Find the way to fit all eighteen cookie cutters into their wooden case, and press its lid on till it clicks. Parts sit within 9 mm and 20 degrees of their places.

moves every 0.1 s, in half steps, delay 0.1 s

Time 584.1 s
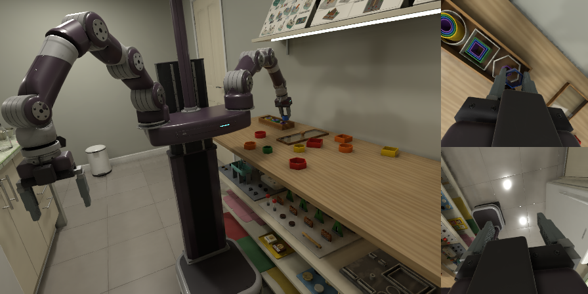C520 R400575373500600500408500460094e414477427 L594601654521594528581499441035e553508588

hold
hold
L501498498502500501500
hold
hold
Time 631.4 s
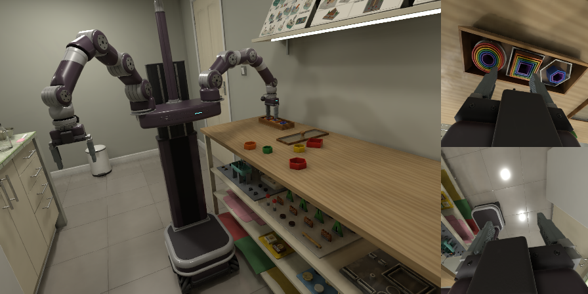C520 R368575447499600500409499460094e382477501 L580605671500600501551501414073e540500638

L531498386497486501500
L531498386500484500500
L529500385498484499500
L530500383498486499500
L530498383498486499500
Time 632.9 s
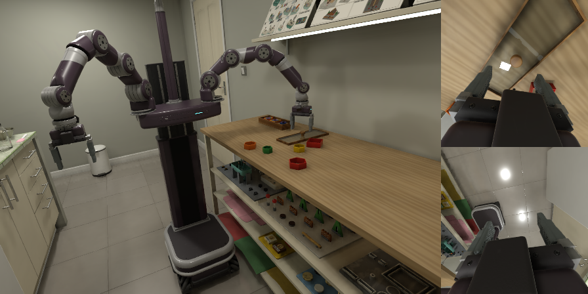C520 R368575447500600500409499460094e382477501 L604606582499600501581501442092e554503586

L530500390498486499500
L525500403498488499500
L520500425498492499500
L512498458499496497500
L503498484499498497500
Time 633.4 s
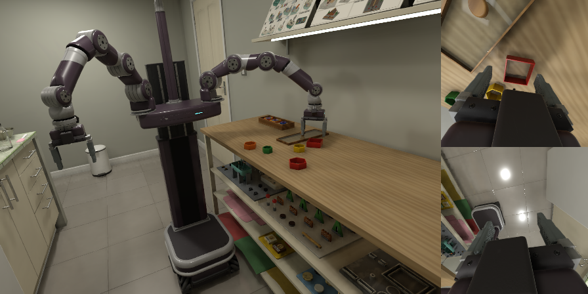C520 R368575447500600500409499460094e382476501 L611606558499600501586501450092e555512575

hold
hold
L499498502
hold
hold
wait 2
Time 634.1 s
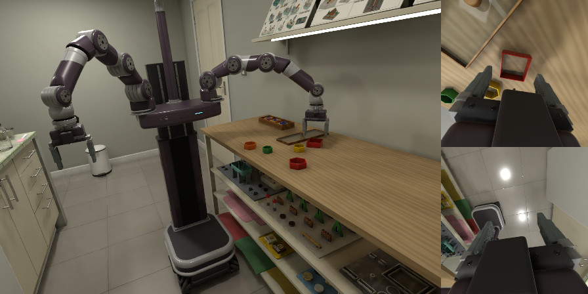C520 R368575447500600500409499460094e382476501 L611606557500600500587500450092e555512574

hold
L499498504
hold
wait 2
L497516501
L496534501500500500488
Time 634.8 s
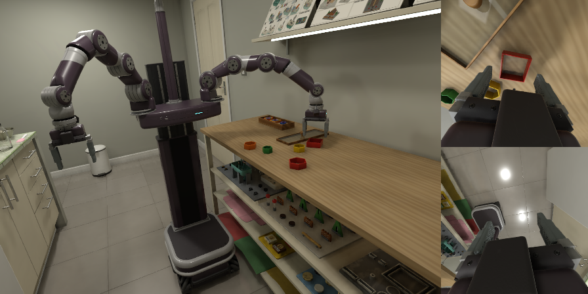C520 R368575447500600500409499460094e382476501 L611607557500600500587500450092e556512575

L496542501
L497536501
L499520502
L499506502
hold
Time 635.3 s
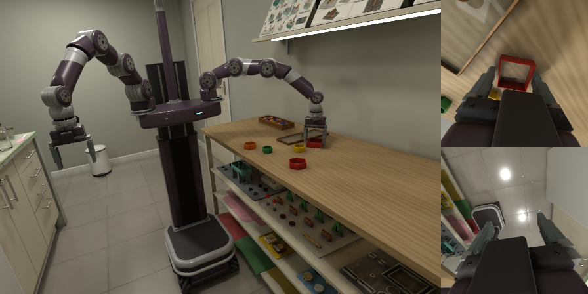C520 R368575447500600500409499460094e382476501 L611615557500600500587501450080e556518574

L497498501500502500484
hold
hold
L500498500500500500494
hold
L497496501
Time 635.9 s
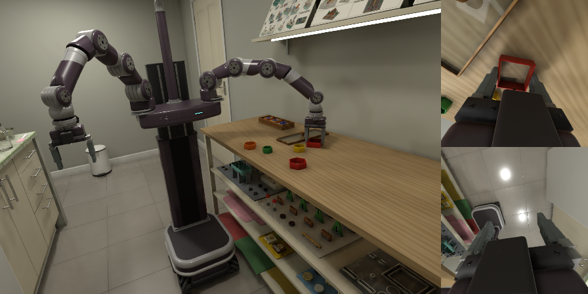C520 R368575447500600500409499460094e382476501 L611615557499600501586501449067e557519574

L497490503
L498470506
L496448513500502500500
L489434539500508500500
L481436570500514500500
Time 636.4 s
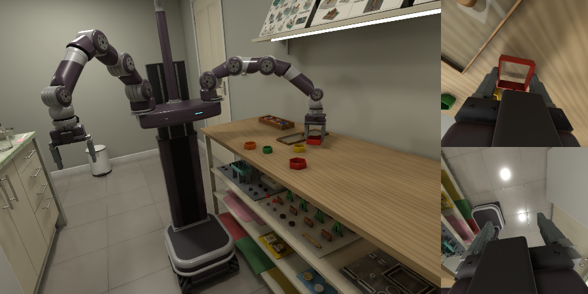C520 R368575447499600500409499460094e382476501 L610608559500600500586500448067e555510576

L476456593500516500500
L472478604499516502500
L470492610499516502500
L471496613501516503500
L472498611502516501500
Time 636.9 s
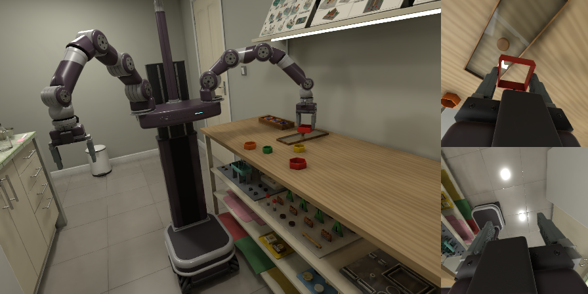C520 R368575447500600500408500460094e382477501 L604600583500600499577499437067e552497591

L472498611502516501500
L470498612502516501500
L470498610502516501500
L470498610500516500500
L472498611500516500500
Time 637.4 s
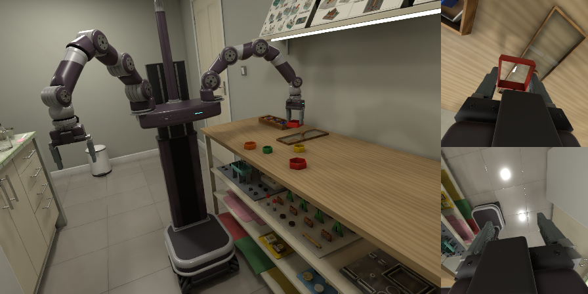C520 R368575447500600500409500460094e382477501 L597600611500600500568500426067e549493607

L470498610502516501500
L470498610502516501500
L472498611502516501500
L472500611502516501500
L470500612502516501500
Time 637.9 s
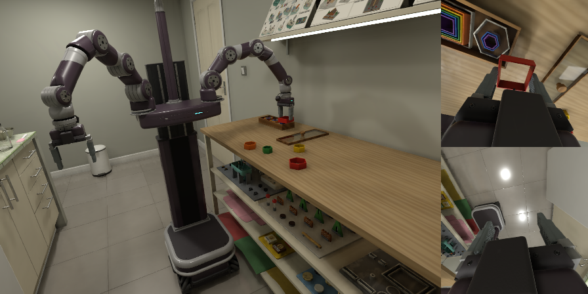C520 R368575447500600500409500460094e382477501 L590600639500600500556500417067e545494623

L470498610500516500500
L472498611500516500500
L473502607503516499500
L475510589503512499500
L481514565502508501500
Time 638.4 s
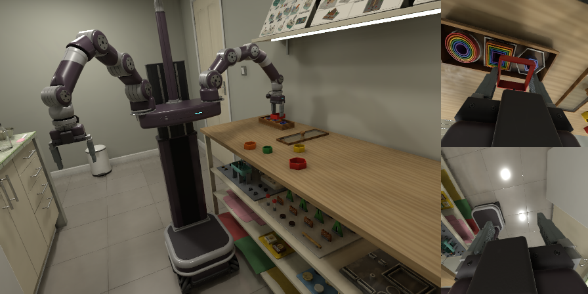C520 R368575447500600500409500460094e382477501 L583601667500600500544500410067e540499638

L491510535502504501500
L496504513
hold
hold
hold
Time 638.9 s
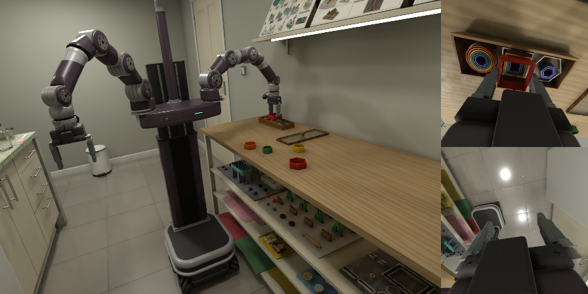C520 R368575447500600500409499460094e382477501 L582602673500600500542501409067e540501641

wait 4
L501498498
hold
hold
hold
L503504499
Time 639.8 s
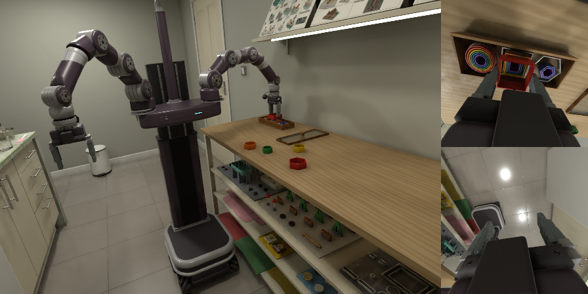C520 R368575447500600500409499460094e382477501 L582602673500600500542500409067e540501641

L504508499500502500500
L504510499
L503512499
L501512498
L500512500
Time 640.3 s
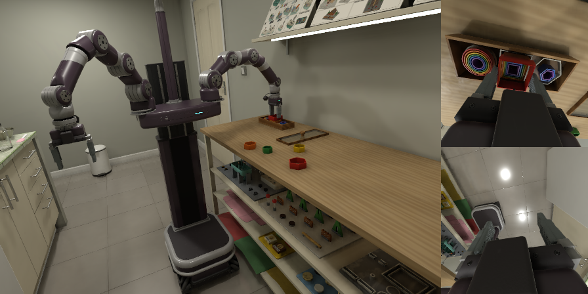C520 R368575447500600500409499460094e382477501 L583606672499600500541501409067e541504641

L499514502
L497520503
L496524501
L498524499
L500520500
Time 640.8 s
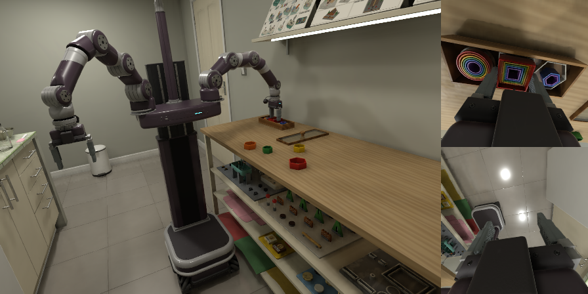C520 R368575447500600500409499460094e382477501 L583611673499600500541500409067e542508642

L500514500500500500514
L498504499500500500504
L498498499
L498480499
L497462495
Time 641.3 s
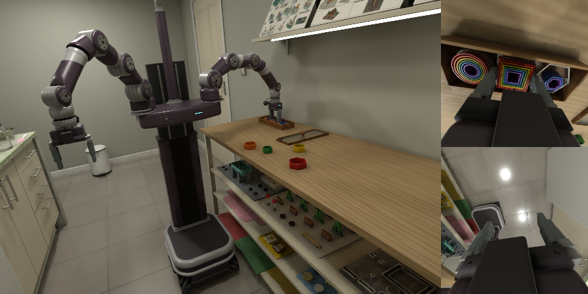C520 R368575447500600500409499460094e382477501 L583612673499600500541501409071e542508642

L489460463500498500500
L478470427500496500496
L470482400500494500500
L467492388500494500500
L467498384497492501500
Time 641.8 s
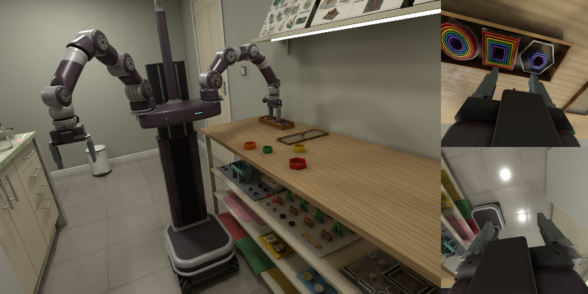C520 R368575447500600500408499460094e382477501 L578606654500600501544501410067e540495631

L467498384497492501500
L466498386497494501500
L464500385499494502500
L465500383499492502500
L467498384498492499500
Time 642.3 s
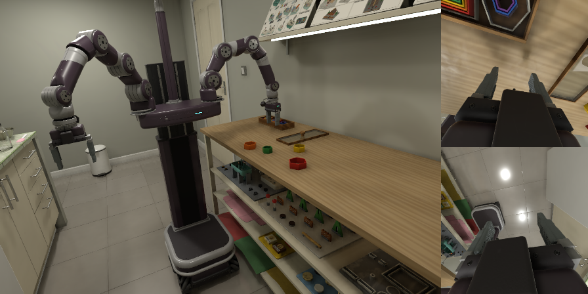C520 R368575447499600500409499460094e382477501 L569606624499600501550501414067e539487614

L466498386498494499500
L466500386497494501500
L467500384497494501500
L467500384497492501500
L466500386498492499500
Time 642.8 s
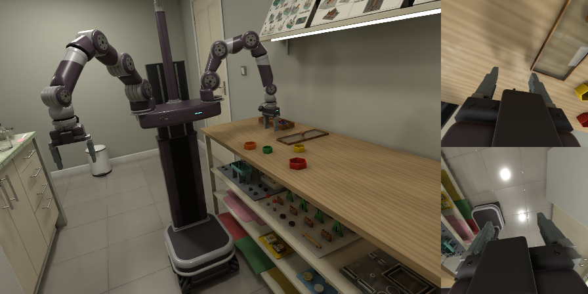C520 R368575447499600500409499460094e382477501 L561606594500600501555501417067e537483595

L468500386498494499500
L468498386497494501500
L468498386497494501500
L467500384497494501500
L468500386497494501500
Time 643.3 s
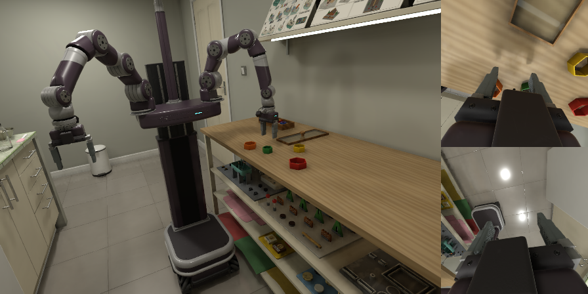C520 R368575447499600500409499460094e382476501 L553606565500600502560502420067e532483574

L473500403496494501500
L479500424
L487500456498498499500
hold
hold
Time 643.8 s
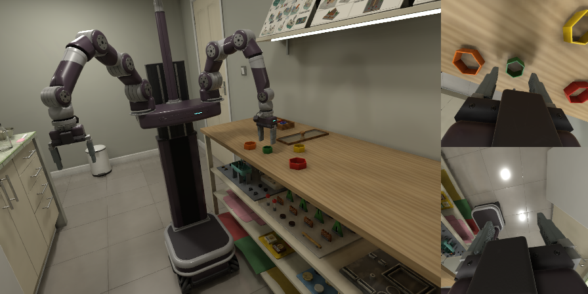C520 R368575447500600500409500460094e382476501 L548606548500600501562501422067e527484563

L501498503497500501500
hold
hold
hold
hold
hold
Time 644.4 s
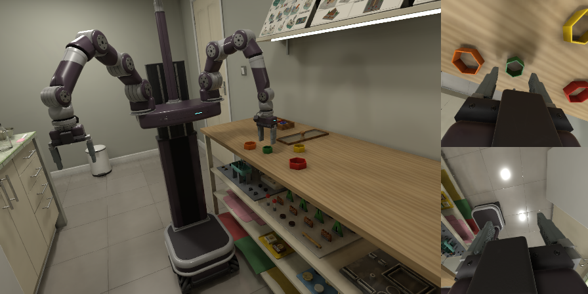C520 R368575447500600500409500460094e382476501 L548606548500600500562501422067e528484564

L501500503
hold
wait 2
L499518502
L499538504500500500489
L499546504
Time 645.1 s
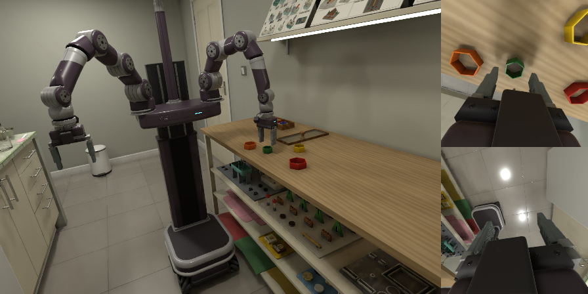C520 R368575447500600500409500460094e382476501 L548610548499600501562501422056e530487563

L501538503
L499522502
hold
hold
L499498502498500499484
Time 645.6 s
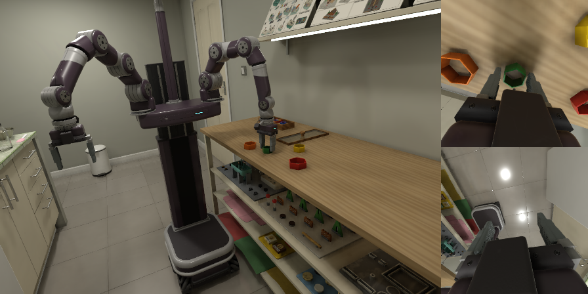C520 R368575447500600500409500460094e382476501 L548615549499600500562501422056e532492561

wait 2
L501498503500500500494
hold
L499498502
L499492502
L501468504
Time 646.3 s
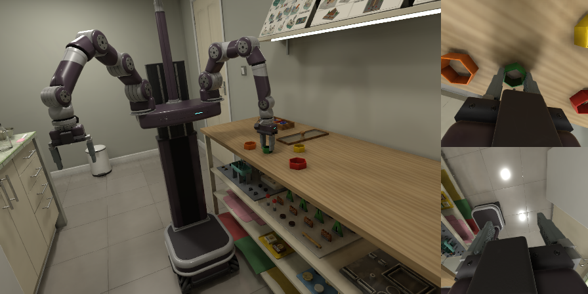C520 R368575447500600500409500460094e382476501 L548615549500600500562500422043e531491562

L506446515500498500500
L517436544500496500500
L529440573502494501500
L538462595502492501500
L544484605502492501500
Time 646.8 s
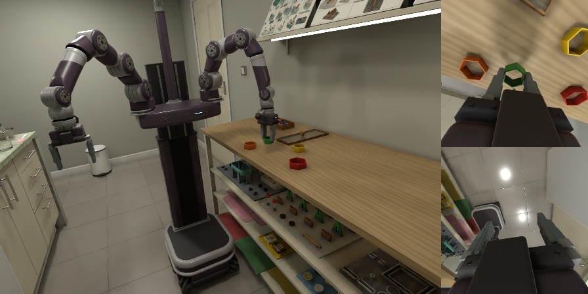C520 R368575447500600500409500460094e382476501 L553602559500600499565500424043e530480574

L544496609502492501500
L546498610502492501500
L544498609503492499500
L544500611503492499500
L544500611503492499500
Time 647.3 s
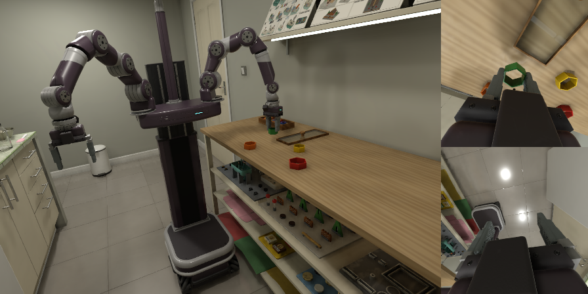C520 R368575447500600500409500460094e382477501 L564601586499600499570500429043e537481592

L544500611503490499500
L545500612503490499500
L544500611503492499500
L544500611503492499500
L544500609502492501500
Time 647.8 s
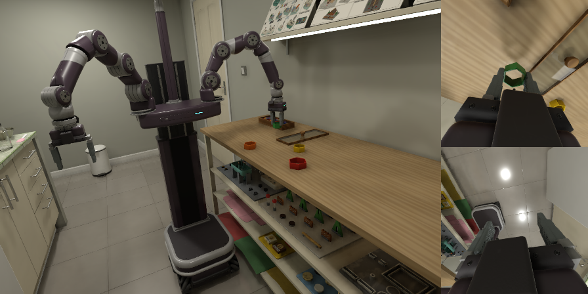C520 R368575447500600500409500460094e382477501 L576601614500600500575500434043e541485610

L546500610500492500500
L544500609501492498500
L544500611503492499500
L542500609503492499500
L536506590
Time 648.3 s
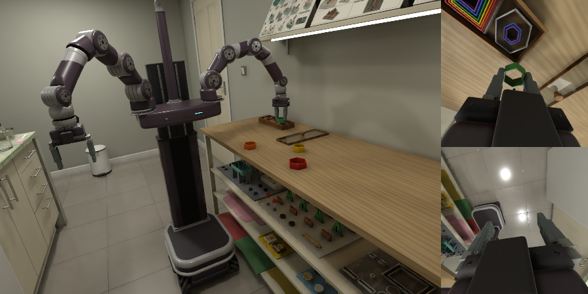C520 R368575447500600500409500460094e382477501 L587601642499600499580500440043e544494625

L526512568503496499500
L515510539
L504504514
hold
hold
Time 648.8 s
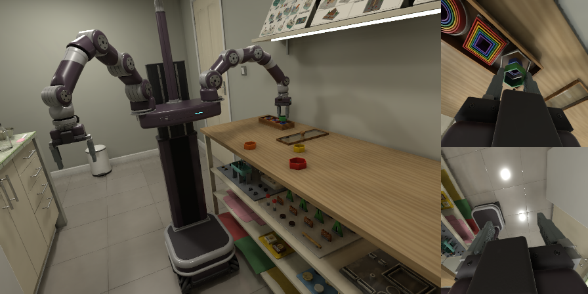C520 R368575447500600500409499460094e382477501 L592603654500600500581501442043e546500630

hold
hold
hold
L501508503
L501516503500498500500
L500520500
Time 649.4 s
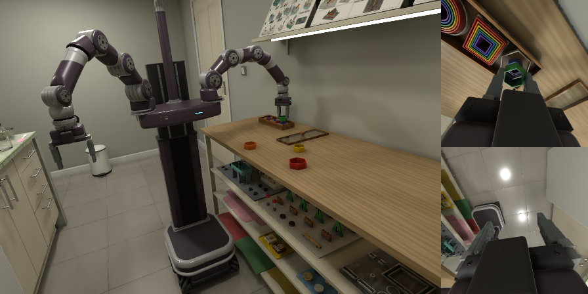C520 R368575447500600500409499460094e382477501 L592604654500600501582501442043e546502630

L498518499
L498526499
L498534499
L498530499
L500520500500502500514
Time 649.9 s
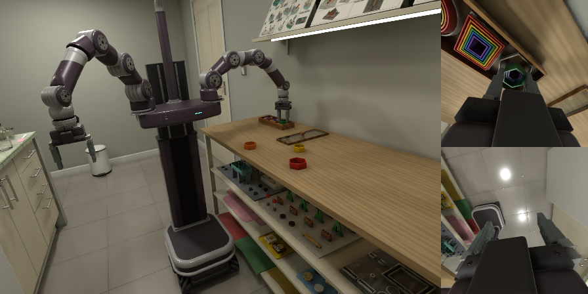C520 R368575447500600500409499460094e382477501 L592611654499600500582501443043e548507631

L499508502500502500504
hold
hold
L498494499
L498478499
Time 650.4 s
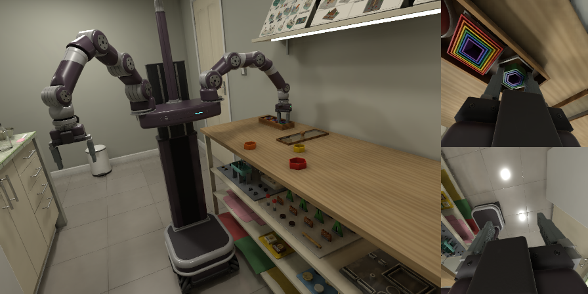C520 R368575447500600500409499460094e382477501 L592613654499600500581501442047e548508631

L498462493
L497462465499506497500
L495472431498514499528
L494482403500520500500
L496490391500522500500
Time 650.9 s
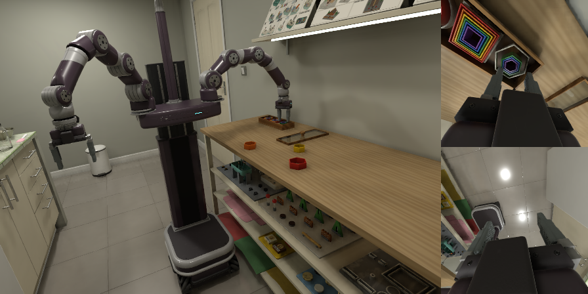C520 R368575447500600500408499460094e382477501 L592606644500600500578500437071e547499623

L493498386499522502500
L492500388499522502500
L492500388497522501500
L492498388498522499500
L493498386498522499500
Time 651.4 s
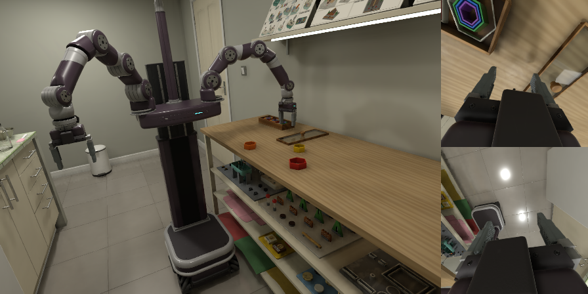C520 R368575447499600500409499460094e382477501 L591606615500600501564501423075e548494606

L493498386498522499500
L492500388497524501500
L492500388497524501500
L494498389497522501500
L495498387498522499500
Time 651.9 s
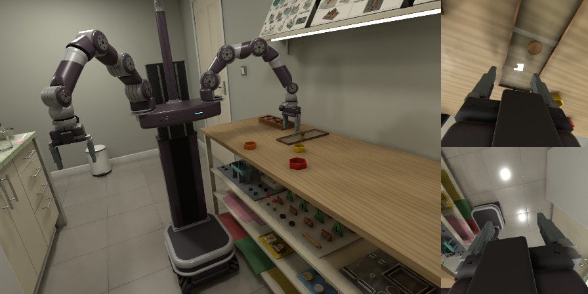C520 R368575447499600500409499460094e382477501 L589606586500600501547501412075e548493589

L495498387498522499500
L492500388500522500500
L493500386498522499500
L494500391497522501500
L495500406497518501500
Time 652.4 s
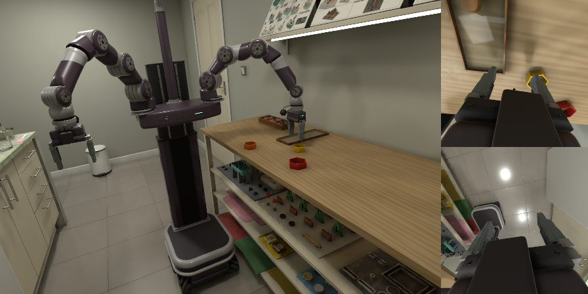C520 R368575447500600500409499460094e382476501 L588606557500600501529501404075e546496571

L496498429498512499500
L499498460498506499500
hold
L500498500
hold
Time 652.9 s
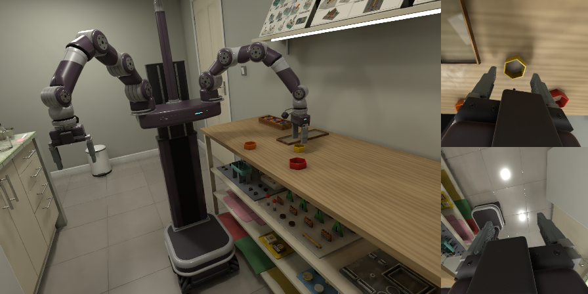C520 R368575447500600500409499460094e382476501 L587606544500600501522501402075e545498566

hold
hold
L497518501
L497538501500500500488
L497546501
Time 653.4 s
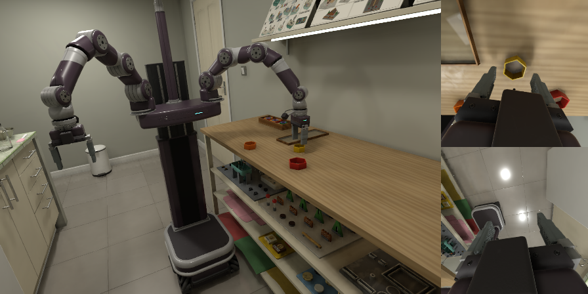C520 R368575447500600500408500460094e382476501 L587610544500600500522500402073e546501565

L500538500
L499522502
hold
hold
L497496501500500500484
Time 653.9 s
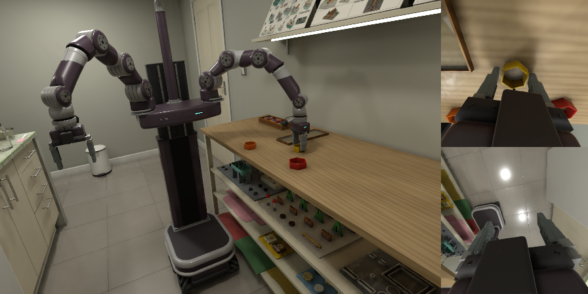C520 R368575447500600500409499460094e382476501 L587615544500600500522500402063e547505565

hold
hold
hold
hold
L499496502498500499495
L499492502
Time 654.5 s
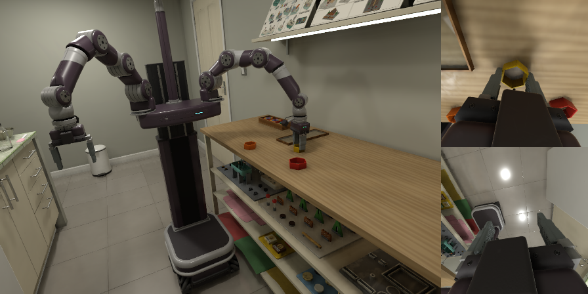C520 R368575447500600500409499460094e382476501 L587615544500600500522500402051e547505565

L500470506500502500500
L499448515
L501436542500504500500
L501440574500508500500
L504458598500510500500
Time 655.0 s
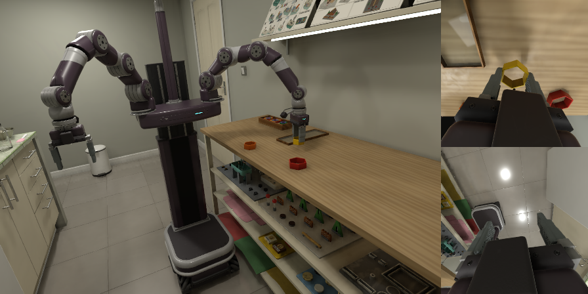C520 R368575447500600500409500460094e382476501 L588602554501600499517499402051e544495571

L504480611502510501500
L504494615501508503500
L504498615502508501500
L504500615502508501500
L504498617502510501500
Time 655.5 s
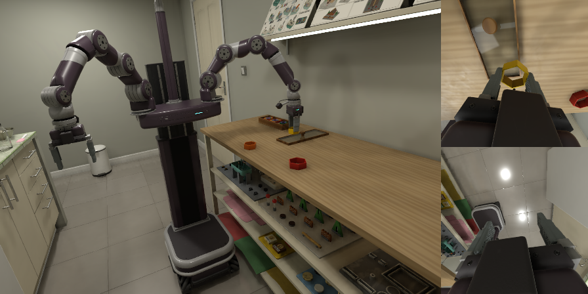C520 R368575447500600500409500460094e382477501 L589601580500600499510499401051e546490587

L502500616502510501500
L502500614502510501500
L504500615502508501500
L504500615503508499500
L504500615501510498500
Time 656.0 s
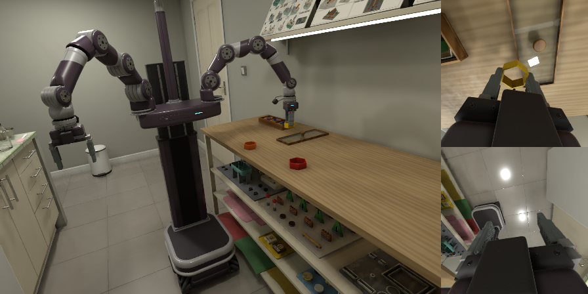C520 R368575447500600500409500460094e382477501 L590601609500600500502500400051e547490605

L504498615501510498500
L504498617502508501500
L504500617502508501500
L504500615502510501500
L503502613503510499500
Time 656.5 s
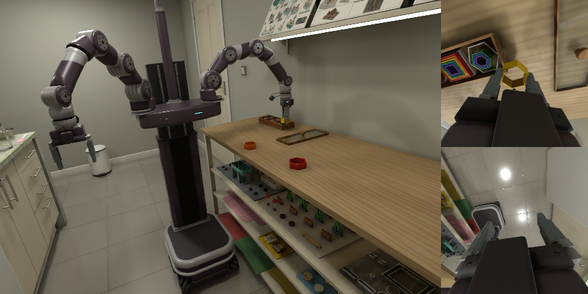C520 R368575447500600500409500460094e382477501 L591601639499600499494499400051e546495622

L503508594
L501514568501504498500
L500512538
hold
hold
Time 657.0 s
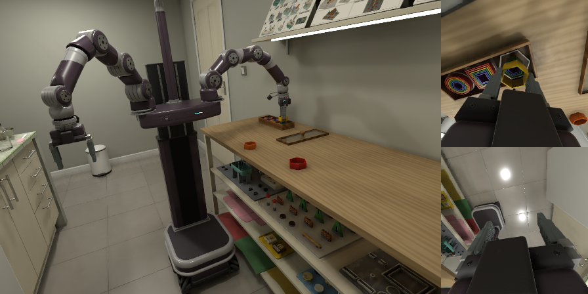C520 R368575447500600500408499460094e382477501 L592603654500600500490500400051e546500630

hold
hold
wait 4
L498496499
hold
L498498499
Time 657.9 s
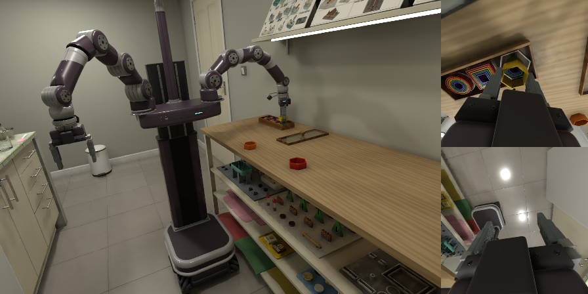C520 R368575447500600500409499460094e382477501 L592603653500600500490500400051e546500630

hold
hold
L497508501500498500500
L497516501
L497518501500498500500
L498518499
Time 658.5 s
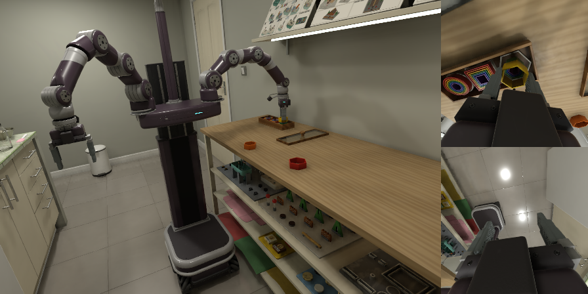C520 R368575447500600500409499460094e382477501 L592606653500600500492500400051e546502630

L498526499
L498536499
L500532500
L500520500500502500514
L498506499500502500504
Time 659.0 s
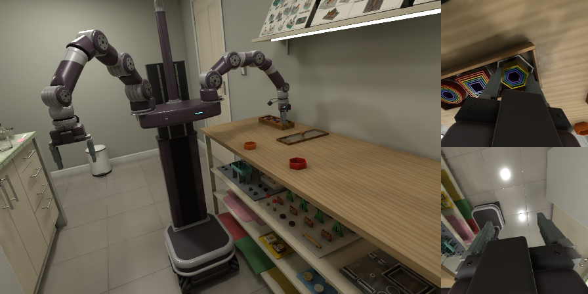C520 R368575447500600500409499460094e382477501 L592613653500600500491500400053e548508631

L497500501
hold
L497496501
L498480499
L496462494
